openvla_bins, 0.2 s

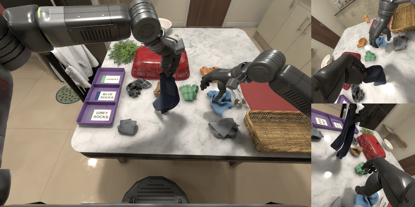R 231 -48 581, 0 60 80, -57 -66 49, 57, tips 15 11 124, 21 82 125, 4 83 125, -13 83 122, -27 85 109. L 47 -112 515, -6 65 76, -73 49 -47, 0, tips 17 -46 122, 20 -60 126, 3 -57 125, -13 -51 122, -28 -54 109. Base. Head 0 52. Camera 644, 0 -60 -80

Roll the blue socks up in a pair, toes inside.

128 128 128 128 128 128 149 128 128 128 128 128 128 128 128 128 128 128 128 128 128 128 134 119 131 128 129 129 0 128 128 128 128 128 128 128 128 128 128 128 128 128 128 128 128 128 128 128 128
